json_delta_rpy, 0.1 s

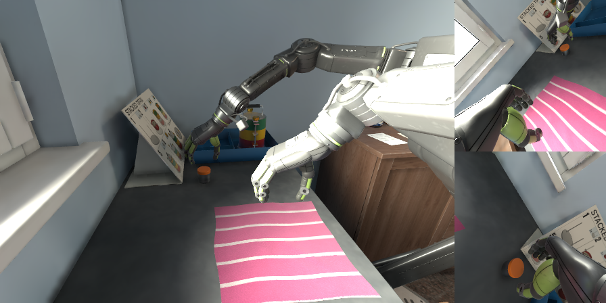R 660 -90 89, 12 -22 -97, 86 51 -1, 64, tips 15 8 125, 21 87 125, 4 87 126, -12 87 121, -28 89 109. L 417 176 159, 0 0 -100, -100 7 0, 51, tips 15 -14 124, 21 -80 125, 4 -80 125, -13 -81 121, -28 -82 109. Base. Camera 456 565 420, 17 -90 -41, -98 -18 -1

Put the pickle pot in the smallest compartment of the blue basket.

{"left": {"grip": 0.54}}
